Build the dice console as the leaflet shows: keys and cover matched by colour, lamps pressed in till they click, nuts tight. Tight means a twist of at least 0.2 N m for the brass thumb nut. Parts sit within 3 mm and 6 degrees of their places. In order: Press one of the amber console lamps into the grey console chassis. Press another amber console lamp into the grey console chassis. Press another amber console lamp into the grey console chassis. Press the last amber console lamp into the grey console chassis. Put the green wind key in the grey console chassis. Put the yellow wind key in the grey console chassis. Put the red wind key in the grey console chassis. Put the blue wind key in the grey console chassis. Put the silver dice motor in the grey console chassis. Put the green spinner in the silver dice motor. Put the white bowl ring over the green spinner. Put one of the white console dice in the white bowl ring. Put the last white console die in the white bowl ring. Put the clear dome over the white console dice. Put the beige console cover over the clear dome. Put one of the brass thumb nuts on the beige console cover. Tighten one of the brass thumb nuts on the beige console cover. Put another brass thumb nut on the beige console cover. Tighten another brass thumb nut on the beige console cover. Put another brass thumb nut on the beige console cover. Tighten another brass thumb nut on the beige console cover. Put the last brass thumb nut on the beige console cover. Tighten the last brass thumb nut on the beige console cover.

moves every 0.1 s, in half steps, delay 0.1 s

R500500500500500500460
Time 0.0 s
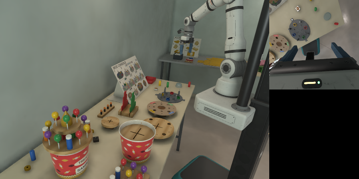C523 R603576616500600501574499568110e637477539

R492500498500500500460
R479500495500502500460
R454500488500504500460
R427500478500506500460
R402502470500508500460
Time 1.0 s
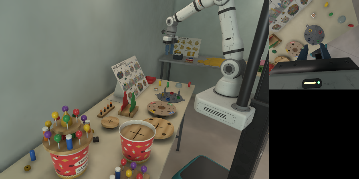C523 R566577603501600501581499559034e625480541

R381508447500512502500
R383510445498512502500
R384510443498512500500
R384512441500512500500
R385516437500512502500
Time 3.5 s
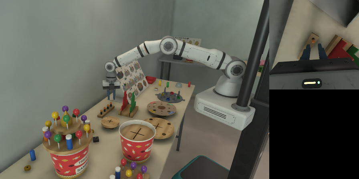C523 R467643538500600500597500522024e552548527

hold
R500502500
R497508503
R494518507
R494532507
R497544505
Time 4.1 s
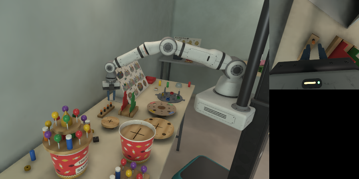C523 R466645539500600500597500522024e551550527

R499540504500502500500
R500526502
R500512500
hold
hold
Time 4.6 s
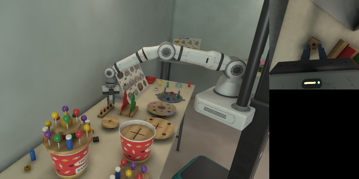C523 R466653539500600500598500521024e550556528

R500500500500500500476
hold
hold
hold
hold
hold
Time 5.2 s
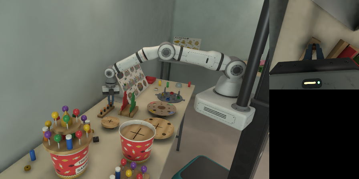C523 R466653539500600500598500521012e550557528

hold
hold
R500484500
R500466500
R503436505
R510412510
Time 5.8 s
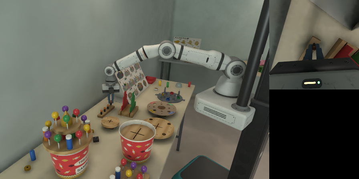C523 R466649539500600500598500521011e550554528

R523394524
R538390539
R559404556
R579424567
R595448570
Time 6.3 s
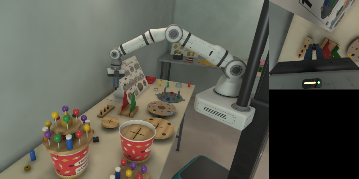C523 R476623549499600500598501521011e559531531

R603466572
R609486570
R614498569
R617508563
R616514559
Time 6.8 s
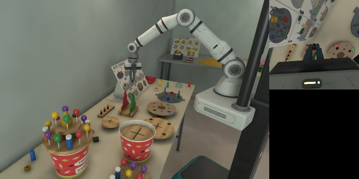C523 R504618568499600500598501522011e576509540

R617522555
R617526553
R618530549
R619534547
R619538543
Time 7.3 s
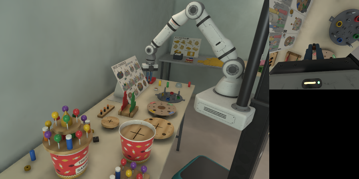C523 R535624582500600500598500522011e590499548

R618538541
R619542537
R617544535
R618548533
R616550530
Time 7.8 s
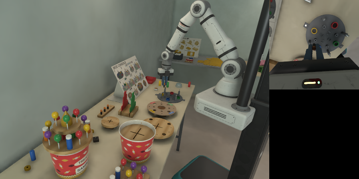C523 R566636592500600500598500522011e600497558

R605548526
R590544520
R561536512
R536526506
R516514504
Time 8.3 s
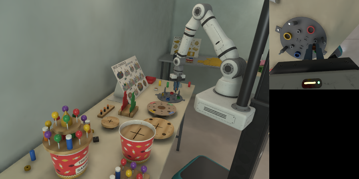C523 R589647597500600500598500522011e608501571

hold
hold
hold
hold
R496502501
R494504501
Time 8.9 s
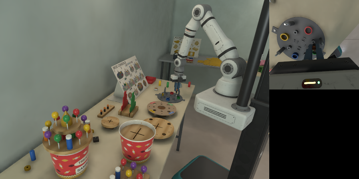C523 R590649598500600500598500522011e608502572

R496506501
R498506502
R500506502
R500508500502500500500
R500508500
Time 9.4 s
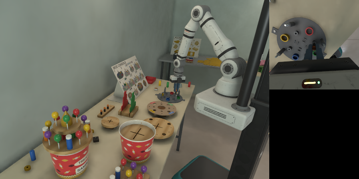C523 R590650598500600500598500522011e607504573

R500510500
R500514500
R500514500
R500518500
R500518500
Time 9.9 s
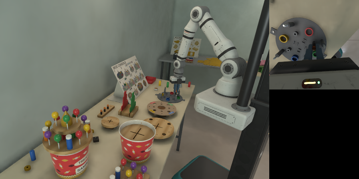C523 R590652598500600501598500522011e606505574

R500516500
hold
hold
R500504498
R500498498
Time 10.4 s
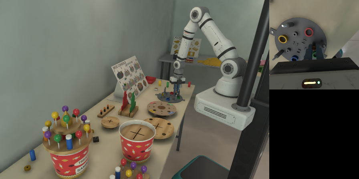C523 R590653598500600501598500522011e605506575

R500496498
hold
hold
R500500500500500500500
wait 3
R500500500500500500510
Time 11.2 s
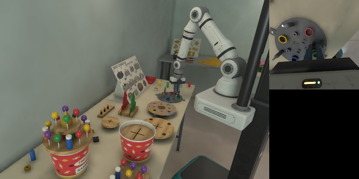C523 R590653598500600501598500522011e605506575

R500500500500500500508
hold
hold
R500494500
R500480498
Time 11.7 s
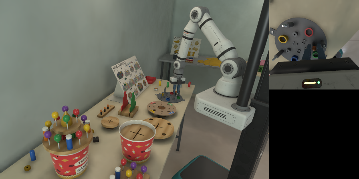C523 R590653598500600501598500522019e605506575

R495462497
R481446494
R459436489498500500500
R429436480
R404442472500500500505
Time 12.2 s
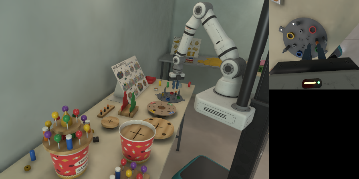C523 R585642597500600501598500522019e608498567

R391450467
R386458462
R384462460
R384466458
R385468456
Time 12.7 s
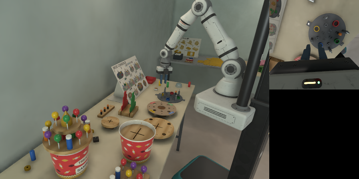C523 R557629588501600501598499522024e599495553

R388470452
R387474448
R387476448
R387478446
R388478442
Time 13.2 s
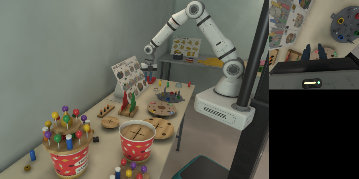C523 R527621575501600501598499521024e588499544

R391482439
R391486437
R392490435
R393494431
R395502427
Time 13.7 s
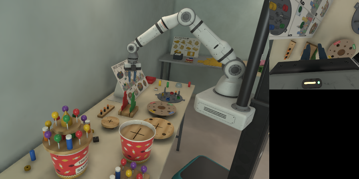C523 R498617559500600501598499522024e574510536

R398510426
R403522423
R411538423
R424562428
R442580440
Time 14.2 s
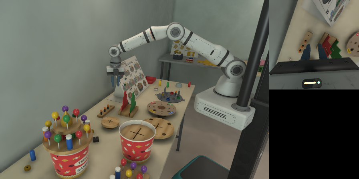C523 R472621539501600501598499521024e558531527

R464590459
R481582477
R492560490
R498536498
hold
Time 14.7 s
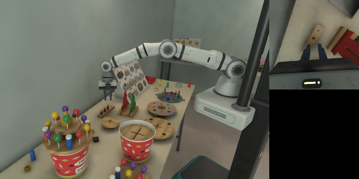C523 R462641529500600501598499521024e550553522

R500504502
hold
hold
R501508504
R499518506
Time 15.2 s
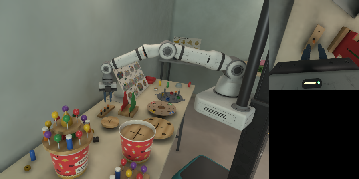C523 R462643529500600501598500521024e550554522

R498536508
R499546506
R500542502
R498526500
R500512500
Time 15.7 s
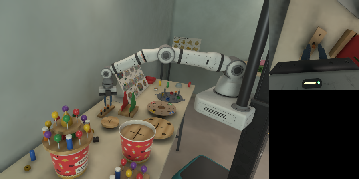C523 R462652530500600501598500521024e549561523

hold
hold
R500500498500500502476
R500500498
hold
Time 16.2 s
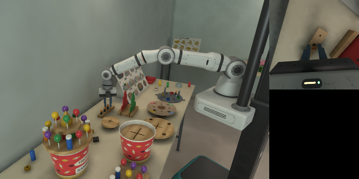C523 R462653530499600501598500521024e549561523

hold
hold
hold
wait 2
R500486500
R502468502
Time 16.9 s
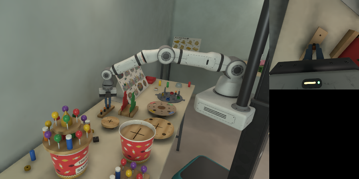C523 R462653530499600501598501521011e549561523

R506438510
R512418519
R524402538
R539400554
R554408570
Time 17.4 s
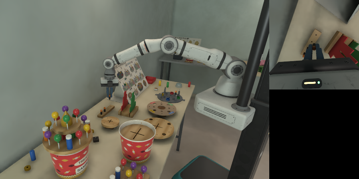C523 R465634536499600501598501522011e552546525

R566422578
R578440583
R586454585
R594468583
R599480582
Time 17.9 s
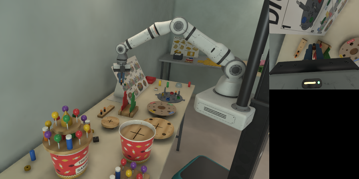C523 R485617557499600500598501522011e565521535

R601494578
R604502577
R607512573500500498500
R607518569
R608528565
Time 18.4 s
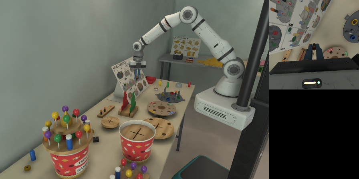C523 R512618577499600500598501522011e580506544

R607532561
R608538557
R609544555
R607550551
R606552548
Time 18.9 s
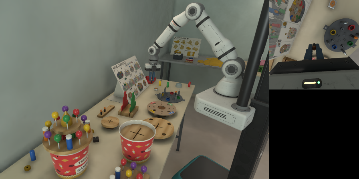C523 R541628593499600500598501522011e592501554

R605556544
R602560539
R593562533
R578556528
R553542518
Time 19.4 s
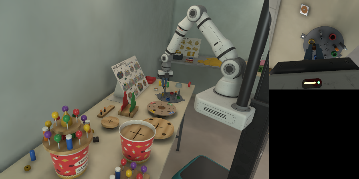C523 R567643603499600500598501522011e599504567

R531528509
R512514503
hold
R500500500
hold
hold
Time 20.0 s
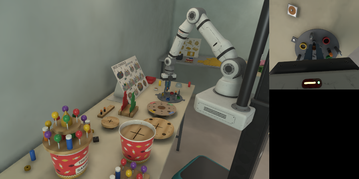C523 R573649605500600501598500522011e600507572

R500502500
R500504500
R500506502
R500506502
R500506500
R500506498
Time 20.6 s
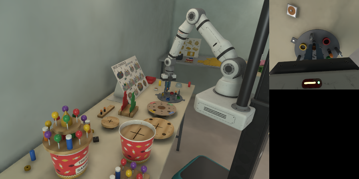C523 R573650605500600500598500522011e599508573

R500508498
R500510500
R500514500
R500516500
R500520500
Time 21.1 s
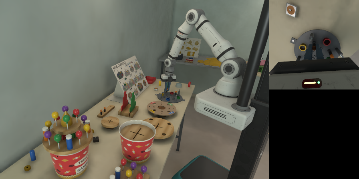C523 R573651605499600501598500522011e599509574

R500520500
hold
hold
R500504500
R500498500
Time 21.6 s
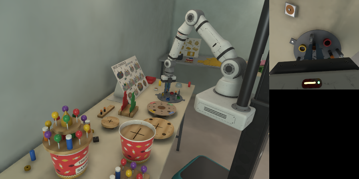C523 R573653605499600501598500522011e598510574

hold
R500496500
hold
hold
R500500500
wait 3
R500500500500500500510
R500500500500500500508
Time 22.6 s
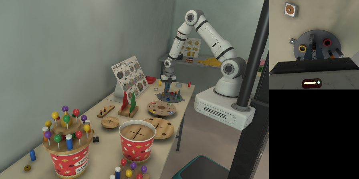C523 R573653605500600500598500522011e598510574

hold
hold
R500494498
R500478500
R495460497
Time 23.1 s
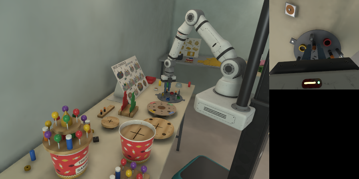C523 R573652605500600500598500522019e598510574

R477442491
R451432481
R421432468
R399440457500500500505
R389450448
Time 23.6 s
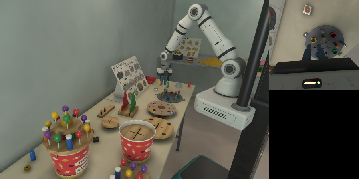C523 R560636600500600501598500522019e599502564

R386456444
R386460442
R385464437
R386468433
R388470432
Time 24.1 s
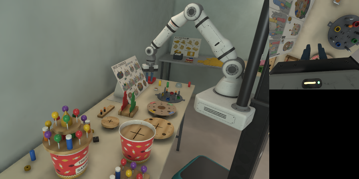C523 R530625585500600501598500522024e589502551

R391474428
R390476426
R390478422
R393482421
R396486417
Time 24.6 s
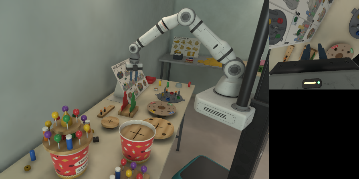C523 R501618565500600501598500522024e576509540

R399490412
R402496408
R405506405
R409518404
R415534403
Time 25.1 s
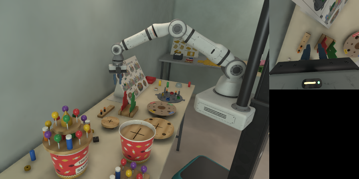C523 R475617541500600501598500522024e562524529

R428556408
R444578420
R463592445
R481588467
R492566488
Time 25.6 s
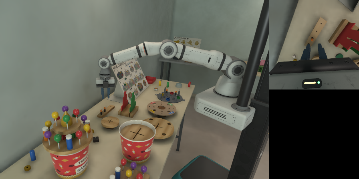C523 R459635521500600501598500521024e550552518

R497540495
R500518500
hold
hold
hold
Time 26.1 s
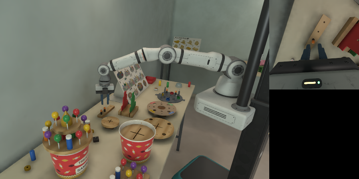C523 R459643520499600501598501522024e549559517

R497508503
R495520505
R495536505
R497546503
R500540502
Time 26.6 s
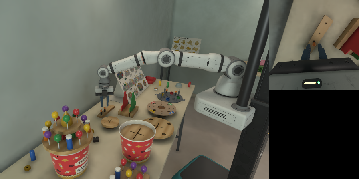C523 R458648521499600501598500522024e548564518

R500526500
R500512500
hold
hold
R500500500500500500476
hold
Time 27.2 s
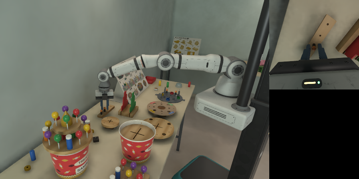C523 R458653521499600501598501522024e548569518

hold
hold
hold
hold
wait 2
R500486500
